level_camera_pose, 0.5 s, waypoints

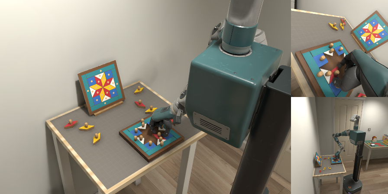R 87 879 915, -1 100 0, -92 -1 38, 19, tips 15 23 124, 15 70 125, 7 45 68, -10 41 60, -22 40 54. Camera 923, 2 61 80, 100 -3 0
R522720479499600500408499538019t500500500i500500500m500500500r500500500l500500500

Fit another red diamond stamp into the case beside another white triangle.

R528713488500600499404500527016t500502500i500499500m499500504r500500505l500499505
